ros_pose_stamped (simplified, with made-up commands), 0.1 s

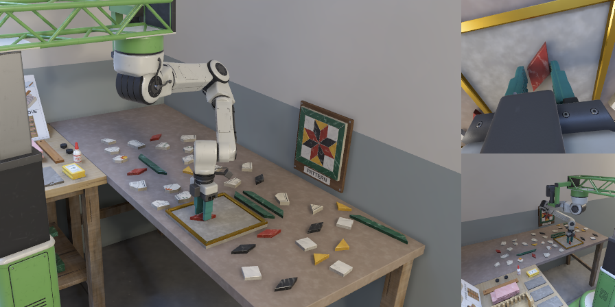R 489 -119 35, 0 0 -100, 11 99 0, 39. Base. Camera -487 -1238 897, 64 66 -40, 73 -68 5
pose: {position: {x: 0.4894, y: -0.1193, z: 0.0347}, orientation: {x: 0.057, y: 0.998, z: -0.001, w: 0.001}}
gripper: {position: 0.0392}
base: {forward: 0.0000, left: 0.0000, turn_left: 0.000}

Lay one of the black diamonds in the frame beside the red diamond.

pose: {position: {x: 0.4879, y: -0.1389, z: 0.0588}, orientation: {x: 0.039, y: 0.999, z: 0.003, w: 0.001}}
gripper: {position: 0.0472}
